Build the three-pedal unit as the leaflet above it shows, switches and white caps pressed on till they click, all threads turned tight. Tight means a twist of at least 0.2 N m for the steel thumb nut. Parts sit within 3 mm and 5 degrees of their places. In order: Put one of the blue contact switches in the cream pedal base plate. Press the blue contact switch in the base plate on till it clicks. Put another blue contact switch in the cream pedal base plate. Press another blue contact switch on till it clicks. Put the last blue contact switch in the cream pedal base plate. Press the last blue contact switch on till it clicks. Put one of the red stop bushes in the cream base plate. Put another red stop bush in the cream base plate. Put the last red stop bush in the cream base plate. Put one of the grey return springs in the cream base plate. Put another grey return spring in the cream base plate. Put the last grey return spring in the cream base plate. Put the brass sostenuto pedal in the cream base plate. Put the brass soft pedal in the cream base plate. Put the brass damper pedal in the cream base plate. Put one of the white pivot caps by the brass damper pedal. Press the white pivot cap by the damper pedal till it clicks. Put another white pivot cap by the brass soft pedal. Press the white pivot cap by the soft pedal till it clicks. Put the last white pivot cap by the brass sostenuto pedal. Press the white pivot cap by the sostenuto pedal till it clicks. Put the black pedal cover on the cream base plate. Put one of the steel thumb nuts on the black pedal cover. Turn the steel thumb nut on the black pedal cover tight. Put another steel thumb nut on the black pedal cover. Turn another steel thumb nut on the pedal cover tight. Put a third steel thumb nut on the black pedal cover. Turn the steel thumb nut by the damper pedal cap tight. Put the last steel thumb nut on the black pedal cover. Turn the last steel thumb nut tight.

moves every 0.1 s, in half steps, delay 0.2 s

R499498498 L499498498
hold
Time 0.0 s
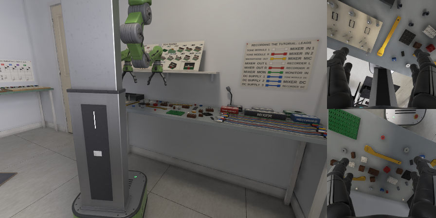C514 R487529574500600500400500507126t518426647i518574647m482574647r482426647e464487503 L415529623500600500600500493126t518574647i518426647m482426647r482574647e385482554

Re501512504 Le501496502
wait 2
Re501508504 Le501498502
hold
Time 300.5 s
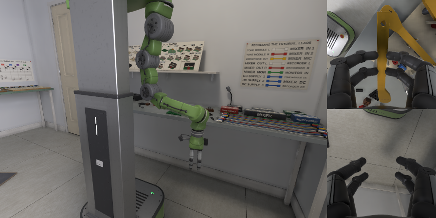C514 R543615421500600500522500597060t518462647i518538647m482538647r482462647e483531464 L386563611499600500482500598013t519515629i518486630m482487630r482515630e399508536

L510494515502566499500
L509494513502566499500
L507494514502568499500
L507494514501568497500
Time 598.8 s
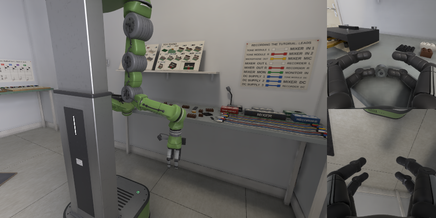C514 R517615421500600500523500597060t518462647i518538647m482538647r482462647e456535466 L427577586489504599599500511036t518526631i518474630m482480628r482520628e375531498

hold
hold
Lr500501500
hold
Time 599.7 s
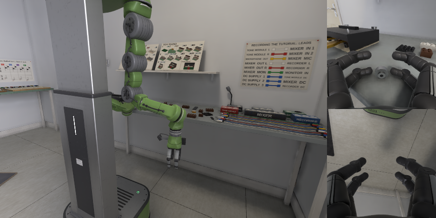C514 R517615421500600500523500597060t518462647i518538647m482538647r482462647e456535466 L427576586489504599599500511036t518526631i518474630m482475630r482526631e375531498

L495472503482500498500
L497482507469500497500
L498490508461500495500
L498492508455500494500
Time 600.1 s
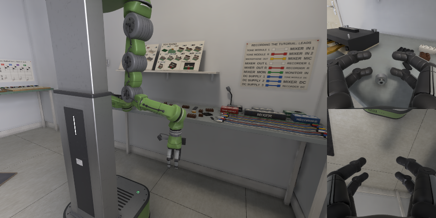C514 R517615421500600500523500597060t518462647i518538647m482538647r482462647e456535466 L427571587490511599599500510036t518526631i518474630m482475630r482526631e371529497

L497494509451500495500
L498494508449500493500
L500494507449498493500
L498496508449498493500
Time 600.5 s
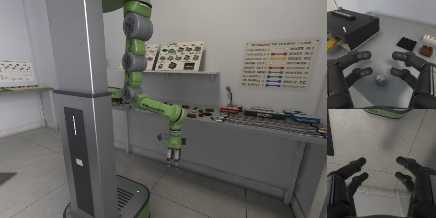C514 R517615421500600500523500597060t518462647i518538647m482538647r482462647e456535466 L426571588490542590599501510036t518526631i518474630m482475630r482526631e368525494

L498500508449500493500
L500502507449500493500
L499504506449500493500
Re498500501 L498508504451500495500e541476547
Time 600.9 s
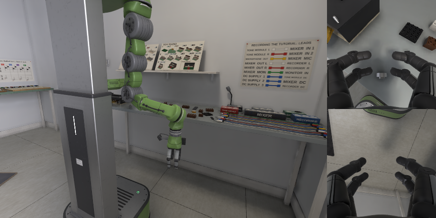C514 R517615421500600500523500597060t518462647i518538647m482538647r482462647e456535466 L426571590492572569599500511036t518526631i518474630m482475630r482526631e374521495

L499508503451500495500
L499508503449500493500
L499508503452500494500
L499508503458500495500
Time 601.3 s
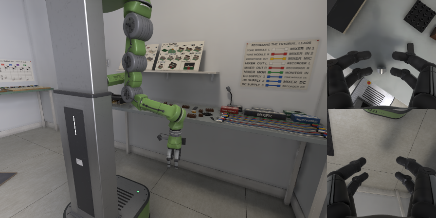C514 R517615421500600500523500597060t518462647i518538647m482538647r482462647e456535466 L426573590495592538599500511036t518526631i518474630m482475630r482526631e382516505

L498506501469500497500
L497502499479500497500
L497500499489500498500
hold
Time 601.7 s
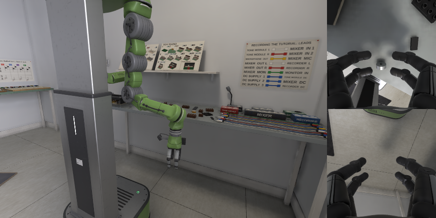C514 R517615422500600500523500597060t518462647i518538647m482538647r482462647e456535466 L427575590499600509599500510036t518526631i518474630m482475630r482526631e389512517

hold
L499500498500500500500
L499500498
L498504497t500499500i500501500
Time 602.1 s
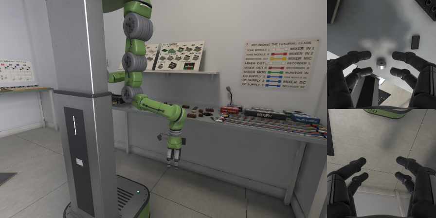C514 R517615421500600500523500597060t518462647i518538647m482538647r482462647e456535466 L426575589500600504599500510036t518526631i518474630m482475630r482526631e390512520

L498514494500498500500
L499524491
L499530491500498500500
L498530494
L499524496
